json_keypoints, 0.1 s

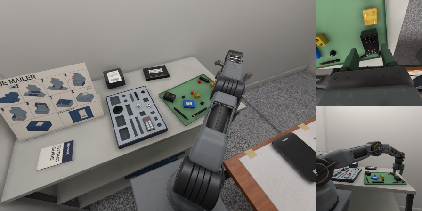R 487 -466 73, 0 1 -100, 10 -99 -1, 57. Base. Head -21 50. Camera 12 138 672, 60 -23 -77, -36 -93 0
{"arm": {"points": [487.1, -467.4, 193.5, 483.0, -428.3, 73.8, 490.7, -504.6, 73.2]}, "base": [0.0, 0.0, 0.000], "head": [-0.372, 0.878]}

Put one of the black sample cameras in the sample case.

{"arm": {"points": [487.6, -470.9, 187.3, 483.7, -432.2, 67.5, 491.4, -508.6, 67.2]}, "base": [0.2, 0.0, 0.000]}
